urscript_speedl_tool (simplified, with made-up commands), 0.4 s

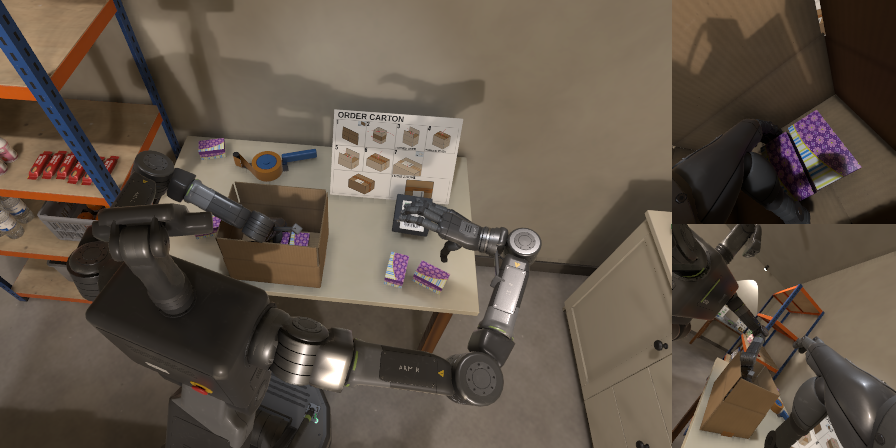R 198 875 567, -66 71 26, -66 -71 26, 96, tips 15 -36 106, 21 130 107, 4 131 108, -12 131 105, -30 124 85. L -176 1202 760, 6 99 -15, -9 -14 -99, 96, tips 15 17 121, 21 -110 122, 4 -110 124, -13 -111 120, -28 -105 102. Base. Camera 2047, 0 82 57, 100 0 0

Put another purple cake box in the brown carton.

right: speedl(in_tool([0.000, 0.000, 0.000, 0.00, 0.00, 0.00]), a=5)
right: rq_move(0)
right: set_thumb([0.000, 0.000, 0.000])
right: set_index([0.000, 0.000, 0.000])
right: set_middle([0.000, 0.000, 0.000])
right: set_ring([0.000, 0.000, 0.000])
right: set_little([0.000, 0.000, 0.000])
left: speedl(in_tool([0.008, 0.016, -0.111, 0.00, 0.00, 0.00]), a=5)
left: rq_move(0)
left: set_thumb([0.000, 0.000, 0.000])
left: set_index([0.000, 0.000, 0.000])
left: set_middle([0.000, 0.000, 0.000])
left: set_ring([0.000, 0.000, 0.000])
left: set_little([0.000, -0.003, -0.002])
set_base([0.000, 0.000, 0.000])
